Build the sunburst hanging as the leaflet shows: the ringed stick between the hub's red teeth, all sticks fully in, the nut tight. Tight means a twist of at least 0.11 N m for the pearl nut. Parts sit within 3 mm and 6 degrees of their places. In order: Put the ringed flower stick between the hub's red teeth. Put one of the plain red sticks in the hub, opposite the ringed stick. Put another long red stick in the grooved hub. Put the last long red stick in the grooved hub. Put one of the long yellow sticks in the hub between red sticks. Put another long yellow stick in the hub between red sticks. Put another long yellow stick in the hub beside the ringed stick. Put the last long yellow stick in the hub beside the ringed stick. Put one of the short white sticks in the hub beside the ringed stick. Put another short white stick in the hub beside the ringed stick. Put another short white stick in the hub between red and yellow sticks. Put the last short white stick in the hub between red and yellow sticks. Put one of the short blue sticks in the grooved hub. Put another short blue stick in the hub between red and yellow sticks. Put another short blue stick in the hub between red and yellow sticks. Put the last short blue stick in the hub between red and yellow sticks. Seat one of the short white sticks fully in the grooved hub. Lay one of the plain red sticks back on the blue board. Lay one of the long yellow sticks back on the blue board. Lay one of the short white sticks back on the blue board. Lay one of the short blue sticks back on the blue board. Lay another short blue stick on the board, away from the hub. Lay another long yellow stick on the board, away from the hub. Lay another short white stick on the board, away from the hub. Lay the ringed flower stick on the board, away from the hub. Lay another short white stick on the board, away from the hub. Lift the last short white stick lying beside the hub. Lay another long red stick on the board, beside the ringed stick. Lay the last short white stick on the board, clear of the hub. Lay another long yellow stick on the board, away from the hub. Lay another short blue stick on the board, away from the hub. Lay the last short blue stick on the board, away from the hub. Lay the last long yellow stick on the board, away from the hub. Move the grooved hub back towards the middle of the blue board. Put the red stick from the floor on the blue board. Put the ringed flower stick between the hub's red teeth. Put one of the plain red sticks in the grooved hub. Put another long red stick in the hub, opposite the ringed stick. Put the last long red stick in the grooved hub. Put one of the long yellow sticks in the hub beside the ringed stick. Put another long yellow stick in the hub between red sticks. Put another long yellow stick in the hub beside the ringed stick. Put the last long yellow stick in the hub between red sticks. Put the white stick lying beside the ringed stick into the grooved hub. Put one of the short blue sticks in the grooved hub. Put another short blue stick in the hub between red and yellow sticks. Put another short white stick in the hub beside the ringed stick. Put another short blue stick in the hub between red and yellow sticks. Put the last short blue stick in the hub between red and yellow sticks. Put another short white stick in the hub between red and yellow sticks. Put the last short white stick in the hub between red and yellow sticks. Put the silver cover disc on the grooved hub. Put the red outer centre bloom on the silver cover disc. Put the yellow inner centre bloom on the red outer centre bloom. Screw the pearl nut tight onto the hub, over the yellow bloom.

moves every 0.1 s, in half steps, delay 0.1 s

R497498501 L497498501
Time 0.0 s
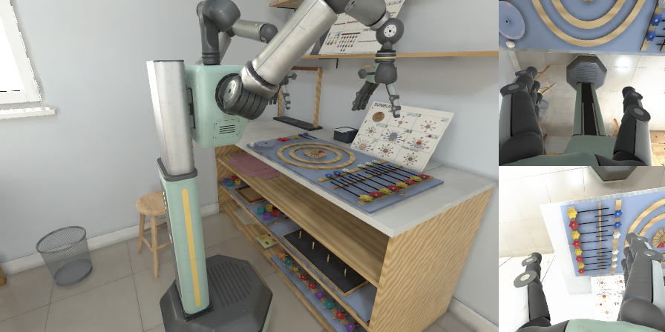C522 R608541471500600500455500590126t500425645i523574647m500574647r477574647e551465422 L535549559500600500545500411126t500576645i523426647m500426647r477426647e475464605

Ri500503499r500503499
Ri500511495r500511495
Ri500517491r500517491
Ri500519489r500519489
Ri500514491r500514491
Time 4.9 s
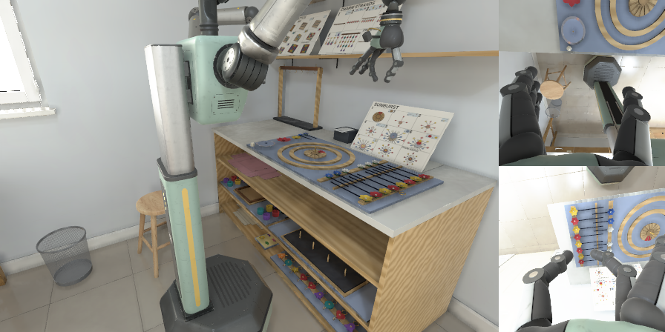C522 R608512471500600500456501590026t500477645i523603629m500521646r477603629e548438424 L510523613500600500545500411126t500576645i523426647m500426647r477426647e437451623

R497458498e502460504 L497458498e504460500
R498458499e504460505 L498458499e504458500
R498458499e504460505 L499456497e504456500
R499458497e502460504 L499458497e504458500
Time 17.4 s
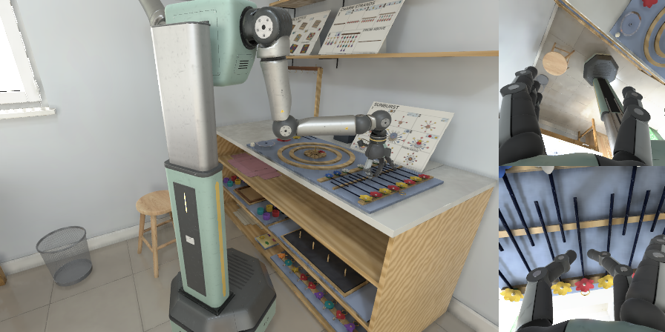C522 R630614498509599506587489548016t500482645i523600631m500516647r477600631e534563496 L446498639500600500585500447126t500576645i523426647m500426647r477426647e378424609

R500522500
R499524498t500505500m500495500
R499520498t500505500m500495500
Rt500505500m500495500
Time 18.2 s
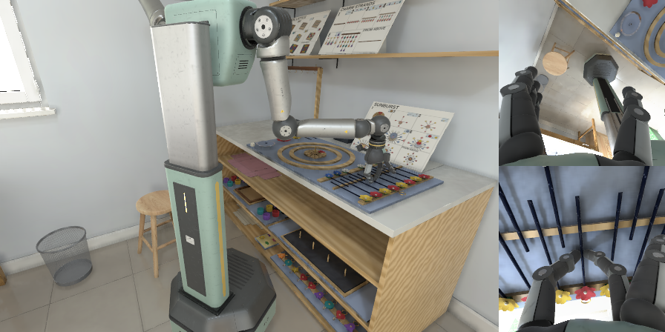C522 R630619498509599506587489549002t500490645i523600631m500509647r477600631e534563495 L446498639500600500585500447126t500576645i523426647m500426647r477426647e378424609

R500502500i500494505r500494505
Rt500506498i500493505m500491497r500493505
Ri500495504r500495504
Ri500496503r500496503
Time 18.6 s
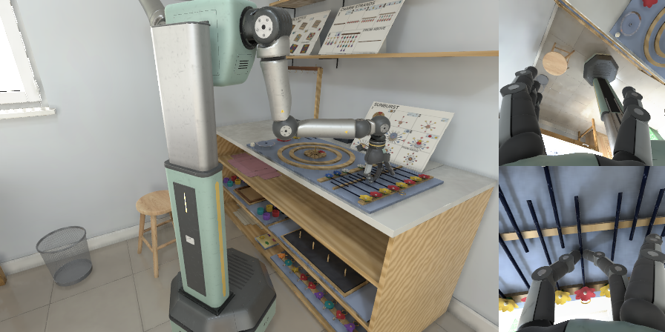C522 R630619498509599506587489549001t500490644i523592638m500508646r477592638e534563495 L446498639500600500585500447126t500576645i523426647m500426647r477426647e378424609

Rm500490496
hold
R500494500
R500484500
R500468500
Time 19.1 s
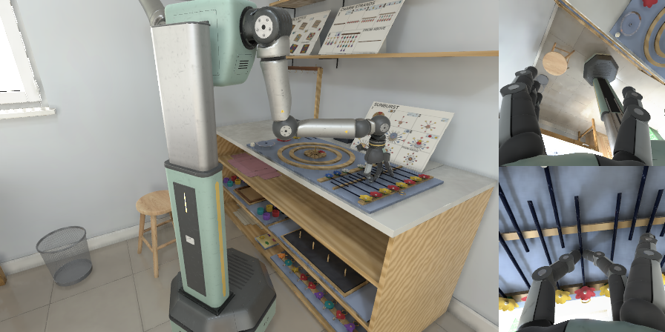C522 R630618499509599506587489549000t500490645i523589640m500508647r477589640e534563496 L446498639500600500585500447126t500576645i523426647m500426647r477426647e378424609

R499458503500498500500
R496464515500492500500
R493478530500484500500
R489486553500476500500
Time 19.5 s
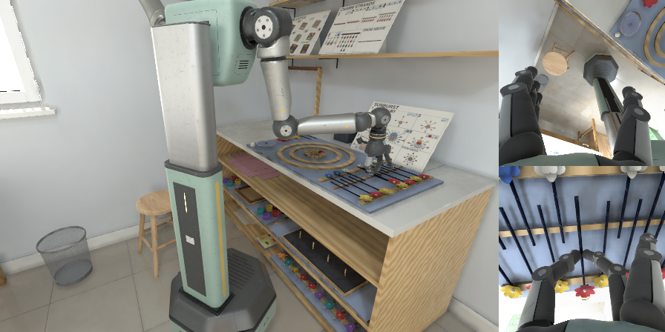C522 R629611504509599506582489556000t500490645i523589640m500508647r477589640e534563497 L446498639500600500585500447126t500576645i523426647m500426647r477426647e378424609

R488490573500466500500
R482494594500456500500
R479498609503450501500
R479500618503446501500
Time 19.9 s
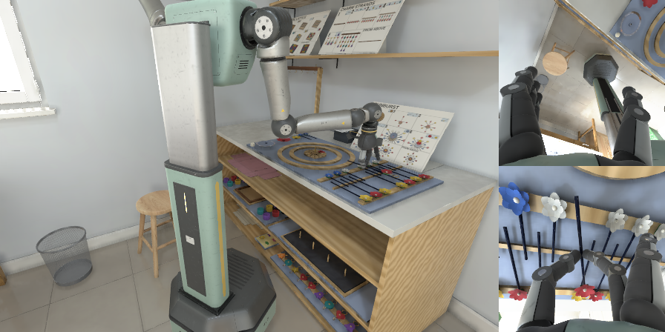C522 R626610522507599509562489577000t500490645i523589640m500508647r477589640e534562502 L446498639500600500585500447126t500576645i523426647m500426647r477426647e378424609

R478500621503444501500
R480498620502446499500
R478498621500446500500
R478498621501444502500
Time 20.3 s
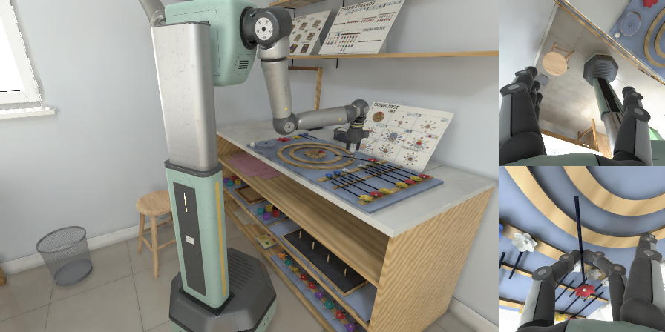C522 R621610549503599510525490596000t500490645i523589640m500508647r477589640e537560509 L446498639500600500585500447126t500576645i523426647m500426647r477426647e378424609

R479498618503444501500
R478498621503444501500
R477500619503446501500
R480504611503450501500
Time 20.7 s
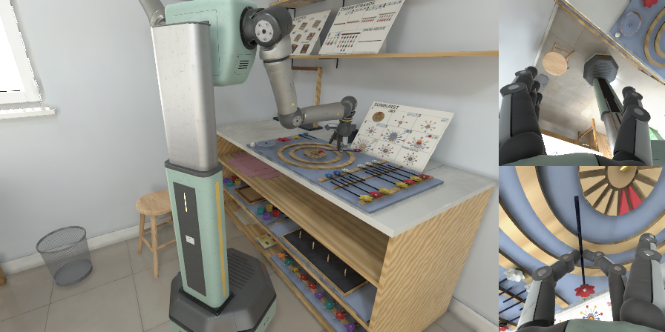C522 R616610576498599510483489598000t500490645i523589640m500508647r477589640e545556519 L446498639500600500585500447126t500576645i523426647m500426647r477426647e378424609

R482508601503454501500
R485512581502462499500
R489514562502470499500
R492512538503482501500
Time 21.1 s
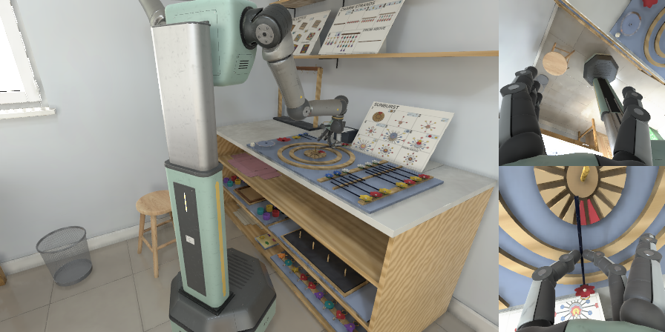C522 R613613596494599509454489588000t500490645i523589640m500508647r477589640e553549527 L446498639500600500585500447126t500576645i523426647m500426647r477426647e378424609

R496506518503492501500
R498502505502496499500
hold
hold
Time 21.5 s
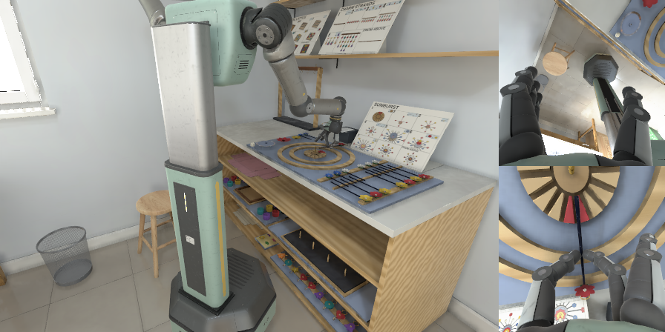C522 R613614598494599510451489587000t500490645i523589640m500508647r477589640e555548528 L446498639500600500585500447126t500576645i523426647m500426647r477426647e378424609

hold
R500508496
R499516494
R499516494
R498514496
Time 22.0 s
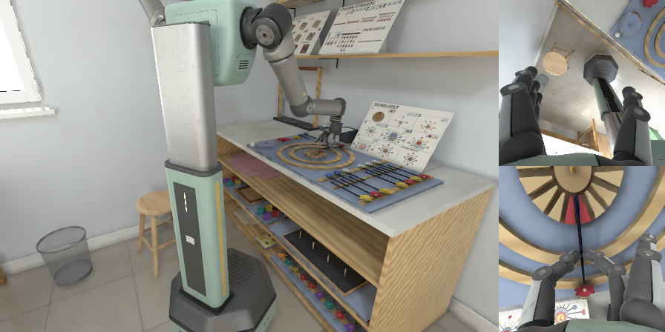C522 R613617597494599510451489587000t500490645i523589640m500508647r477589640e555548527 L446498639500600500585500447126t500576645i523426647m500426647r477426647e378424609

R498510496
R498506496
R496502496
hold
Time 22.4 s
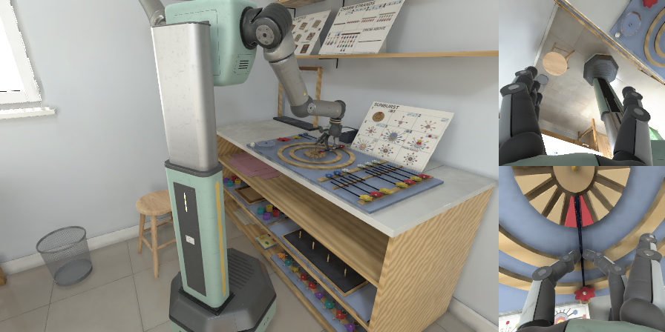C522 R612618597494599510451489587000t500490645i523589640m500508647r477589640e555548527 L446498639500600500585500447126t500576645i523426647m500426647r477426647e378424609

R496500496
hold
hold
hold
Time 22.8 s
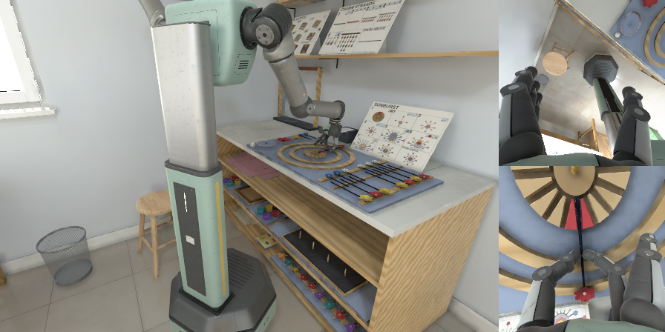C522 R612619597494599510452489587003t500489645i523589640m500509647r477589640e555548526 L446498639500600500585500447126t500576645i523426647m500426647r477426647e378424609

Rt500503499m500495498
Rt500499500m500499500
Rm500501500
Rt500499500
Rt500499500m500501500
Rt500499500m500501500
Rt500494500i500501499m500505500r500501499
Rt500491500i500507495m500507500r500507495
Rt500490500i500505496r500505496
Rt500492500i500511491r500511491
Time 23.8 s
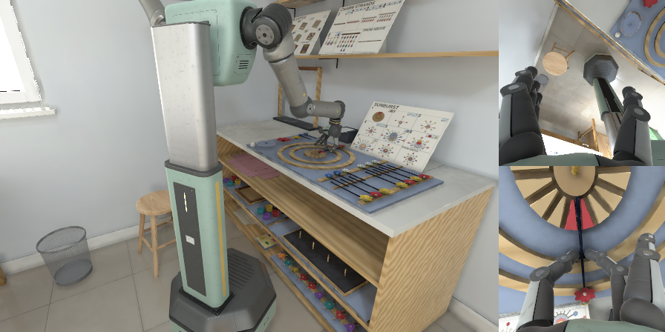C522 R612619597494599510451489587015t500483645i523592638m500515647r477592638e555548526 L446498639500600500585500447126t500576645i523426647m500426647r477426647e378424609

Rt500494500
Ri500508493r500508493
R499494498
R501486497
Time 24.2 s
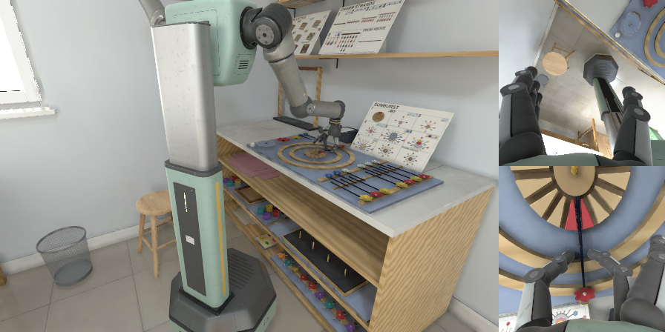C522 R612618597494599510451489587021t500478644i523600631m500517647r477600631e555548526 L446498639500600500585500447126t500576645i523426647m500426647r477426647e378424609

R500478496t500502501
R497470490500502500500t500504500
R498466479500508500500
R499468458500516500500t500503500i500501500r500501500
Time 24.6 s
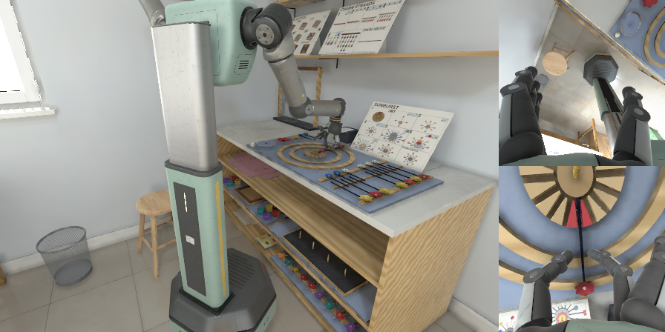C522 R612613595495599510453489587020t500479645i523602629m500517647r477602629e552550526 L446498639500600500585500447126t500576645i523426647m500426647r477426647e378424609

R498476434500526500500t500502500
R496488412500534500500
R495496393498542501500
R493498376498550501500
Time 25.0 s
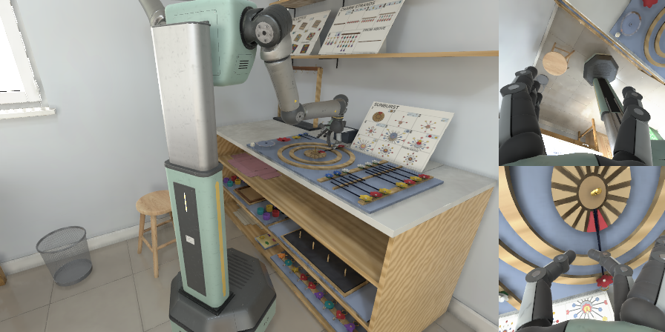C522 R611609580497599511473488595018t500481645i523603629m500517647r477603629e540557519 L446498639500600500585500447126t500576645i523426647m500426647r477426647e378424609

R494500369498554501500
R495500366498554501500
R495500366498554501500
R493498367499554498500
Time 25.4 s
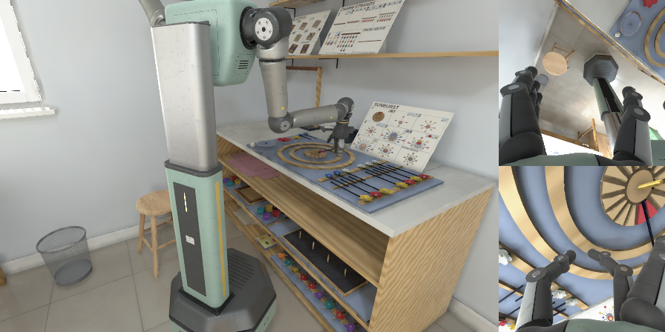C522 R610609551501599512513488598017t500482645i523603629m500517647r477603629e526562509 L446498639500600500585500447126t500576645i523426647m500426647r477426647e378424609

R494498369497552499500
R494500369498552501500
R496500368498554501500
R494500369497554499500
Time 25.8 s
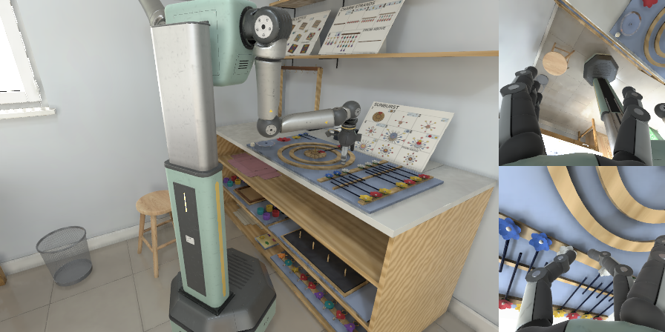C522 R609609519506599510555488582017t500482645i523603629m500517647r477603629e517563504 L446498639500600500585500447126t500576645i523426647m500426647r477426647e378424609

R494502373497550499500
R494506382498546501500
R495512402498540501500
R497516423499532498500
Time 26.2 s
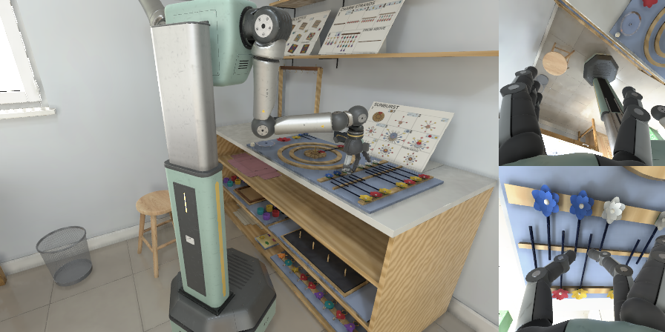C522 R608611496508599507579489561017t500482645i523603629m500517647r477603629e514563502 L446498639500600500585500447126t500576645i523426647m500426647r477426647e378424609

R499516445499522498500
R497512468498512501500
R499508485498506501500
hold
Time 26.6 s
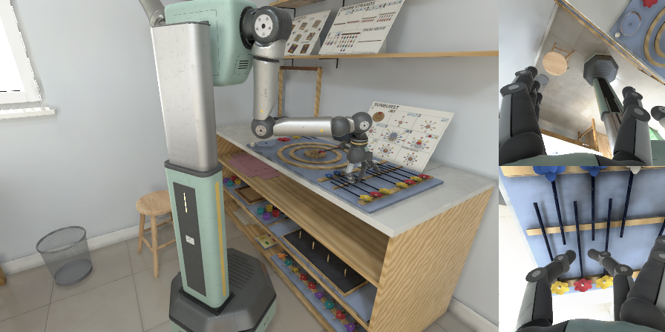C522 R607614486509599506587489549017t500482645i523603629m500517647r477603629e514563501 L446498639500600500585500447126t500576645i523426647m500426647r477426647e378424609

hold
hold
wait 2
R502500499
hold
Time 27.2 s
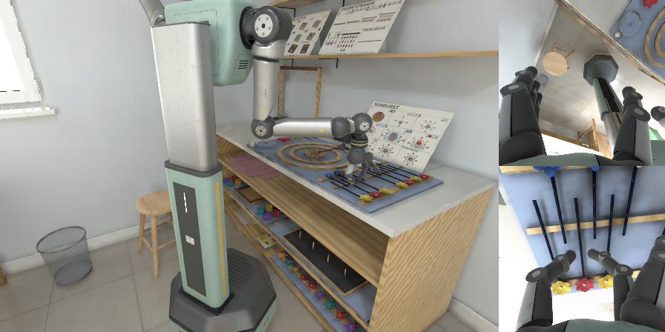C522 R607614486509599505587489548017t500482645i523603629m500517647r477603629e514563501 L446498639500600500585500447126t500576645i523426647m500426647r477426647e378424609

hold
hold
R499512498t500503500m500495499
R499524498t500505500m500494499
R499526498
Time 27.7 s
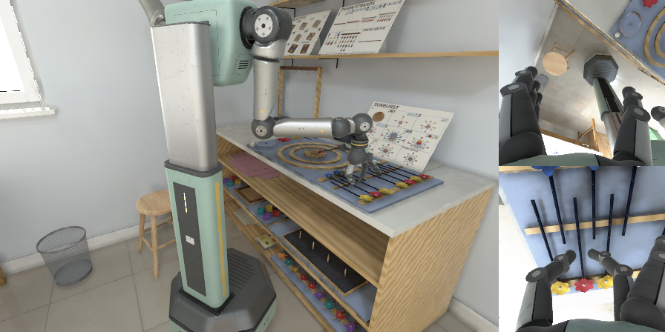C522 R607617486509599505587489548013t500483645i523603629m500514647r477603629e514563500 L446498639500600500585500447126t500576645i523426647m500426647r477426647e378424609

R499520498t500505500m500495500
R499512498t500505500m500496500
Rm500496500
Rt500504500m500495500
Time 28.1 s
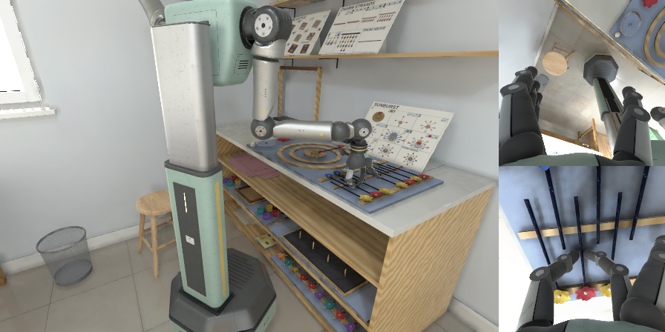C522 R607619486509599505587489548003t500488645i523603629m500509647r477603629e513563499 L446498639500600500585500447126t500576645i523426647m500426647r477426647e378424609

Rt500501500m500498499
Rt500503499i500497502m500494497r500497502
Rt500505497i500494505m500491495r500494505
Ri500494505r500494505
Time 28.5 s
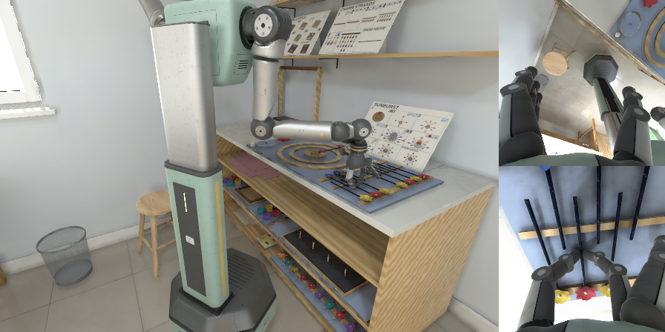C522 R607619486509599505587489548001t500489644i523599632m500508646r477599632e513563499 L446498639500600500585500447126t500576645i523426647m500426647r477426647e378424609

Rt500506498i500494505m500491497r500494505
Ri500494505r500494505
Ri500493505r500493505
Ri500493504m500491496r500493504
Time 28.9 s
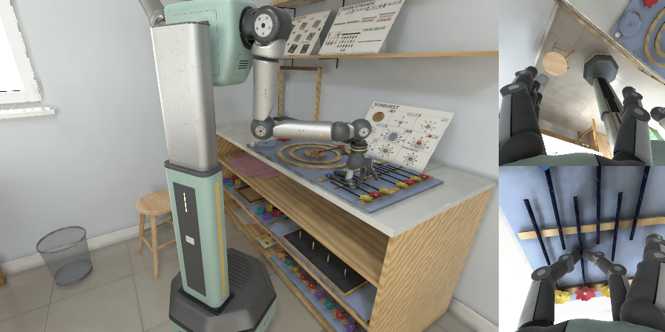C522 R607619486509599505587489548000t500489644i523592638m500508646r477592638e513563499 L446498639500600500585500447126t500576645i523426647m500426647r477426647e378424609

Ri500493504r500493504
Ri500493504r500493504
Ri500493504r500493504
R500496500i500493504r500493504e495500494
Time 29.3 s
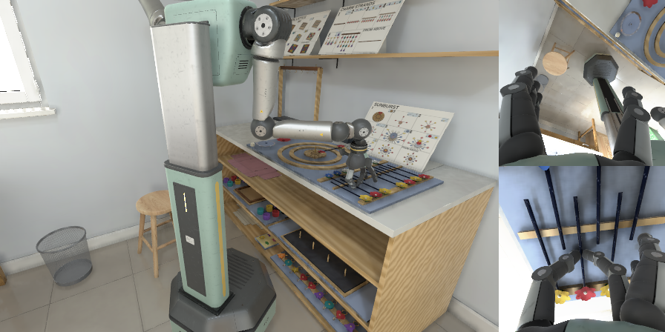C522 R607619486509599505587489548000t500489644i523585642m500507646r477585642e513563499 L446498639500600500585500447126t500576645i523426647m500426647r477426647e378424609

R500488500
R499478498i500496502r500496502
R499470498
R494468510500506500500
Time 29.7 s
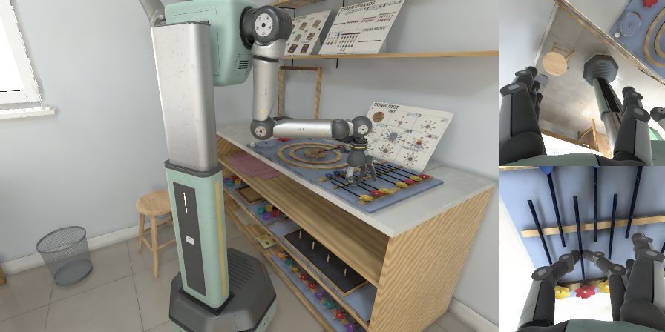C522 R607615486509599505587489548000t500489645i523579645m500507646r477579645e513563499 L446498639500600500585500447126t500576645i523426647m500426647r477426647e378424609

R487468527500514500500
R476476550500526500500
R467484573499538498500
R459490592500550500500
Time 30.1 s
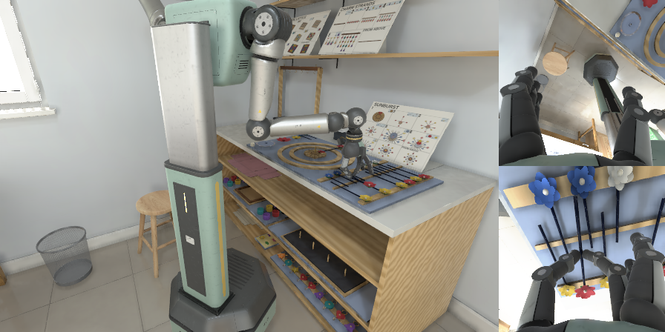C522 R603610497511599503594489531000t500489645i523579645m500507646r477579645e506563492 L446498639500600500585500447126t500576645i523426647m500426647r477426647e378424609

R451496608502558499500
R449500616502562499500
R446500619502562499500
R446500619503562501500
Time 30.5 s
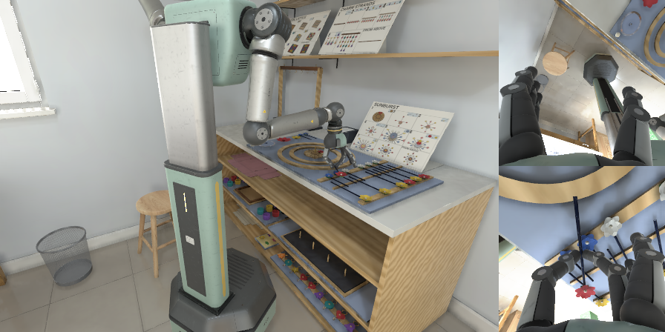C522 R589610525511599497597488481000t500489645i523579645m500507646r477579645e510561472 L446498639500600500585500447126t500576645i523426647m500426647r477426647e378424609

R446500619501562502500
R447500621501562502500e587504521
R449498620502564499500e576506549
R449500617502562499500
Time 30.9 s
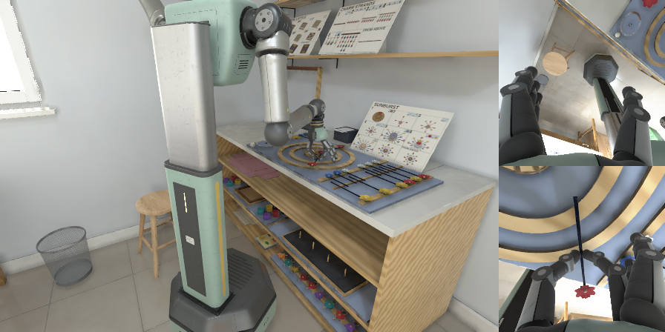C522 R577610551509599492578488439000t500489645i523579645m500507646r477579645e529562474 L446498639500600500585500447126t500576645i523426647m500426647r477426647e378424609

R451504612503558501500
R458510595503550501500
R468514574500540500500
R478512549500526500500
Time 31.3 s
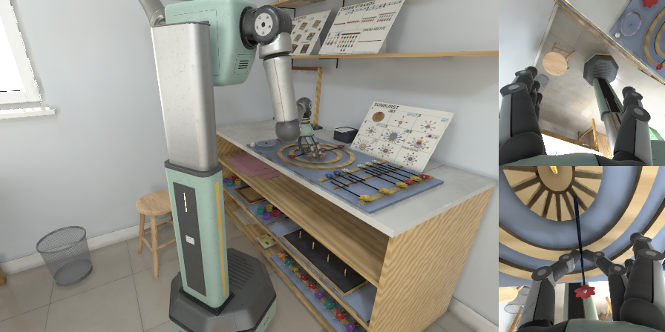C522 R569613569506599490554488417000t500489645i523579645m500507646r477579645e537562490 L446498639500600500585500447126t500576645i523426647m500426647r477426647e378424609

R488508526503514501500
R496504509503508501500
hold
hold
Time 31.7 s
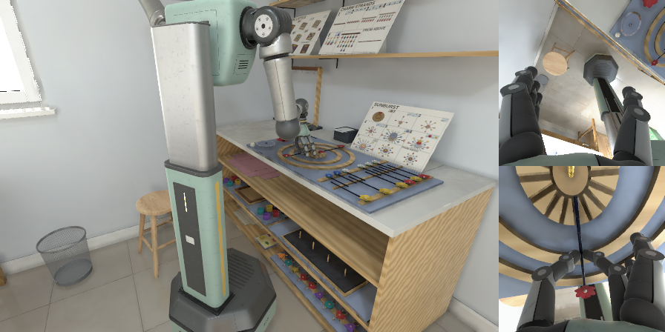C522 R567614572505599490548489413000t500489645i523579645m500507646r477579645e537562493 L446498639500600500585500447126t500576645i523426647m500426647r477426647e378424609

hold
R499510498500498500500
R497518499
R497520499500498500500
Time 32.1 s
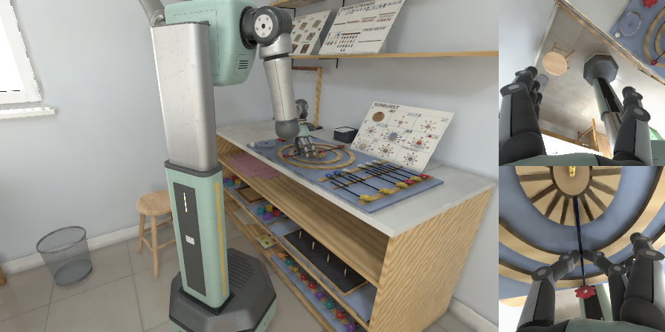C522 R567617573505599490549489413000t500489645i523579645m500507646r477579645e536562494 L446498639500600500585500447126t500576645i523426647m500426647r477426647e378424609

R499516498
R501512497
R501508497
R504502498
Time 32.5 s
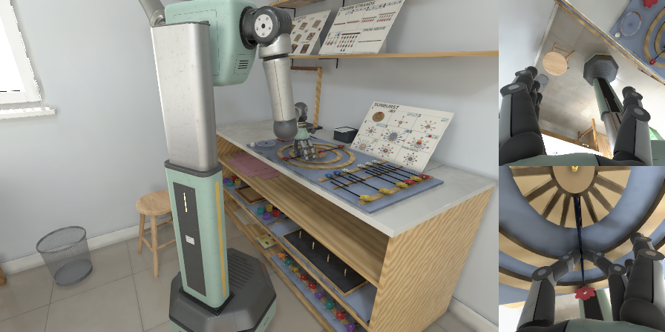C522 R567619573505599490549489414000t500489645i523579645m500507646r477579645e535563494 L446498639500600500585500447126t500576645i523426647m500426647r477426647e378424609

R504500500
R504500500
hold
hold
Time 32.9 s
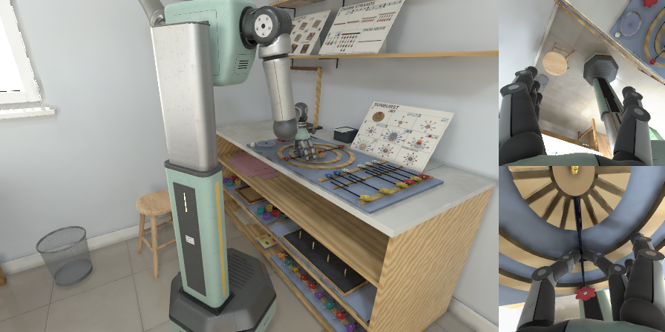C522 R568619573505599490549489414002t500489645i523579645m500508647r477579645e535563495 L446498639500600500585500447126t500576645i523426647m500426647r477426647e378424609

hold
Rt500503499m500496499
Rt500499500m500499500
Rm500501500
Rt500499500
Rt500499500m500501500
Rt500499500m500501500
Rt500495500i500502499m500506500r500502499
Rt500493500i500512493m500507500r500512493
Rt500494500i500515491r500515491
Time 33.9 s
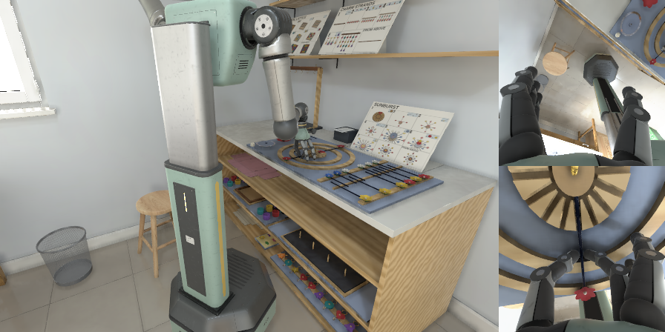C522 R568619573505599490549489414010t500485645i523581644m500513647r477581644e535563494 L446498639500600500585500447126t500576645i523426647m500426647r477426647e378424609

Ri500516490r500516490
Rt500497500i500514490r500514490
hold
R501496497t500498500i500506495r500506495
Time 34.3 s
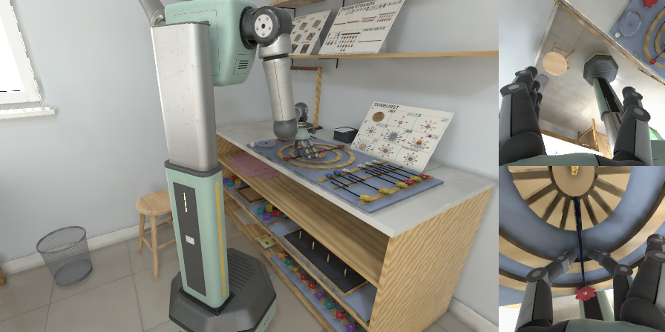C522 R568619573505599490549489414017t500481645i523599632m500516647r477599632e535563494 L446498639500600500585500447126t500576645i523426647m500426647r477426647e378424609

R499486498
R503476496t500501500r500502498
R506468495500498500500i500501499
R518466487500490500500
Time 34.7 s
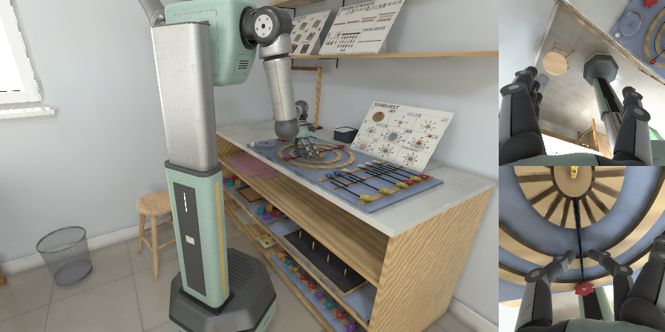C522 R568614573506599490550489414018t500481645i523602630m500516647r477602629e537562494 L446498639500600500585500447126t500576645i523426647m500426647r477426647e378424609

R530470476500482500500
R548478462501474502500
R566488449501466502500
R580496437500458500500
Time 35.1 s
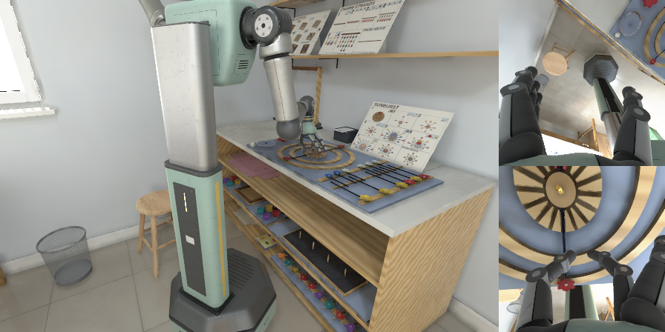C522 R578610565507599492565489425017t500482645i523602629m500516647r477602629e537562489 L446498639500600500585500447126t500576645i523426647m500426647r477426647e378424609

R592500429500452500500
R597500426502450499500
R598500424501448497500
R601500424499446498500
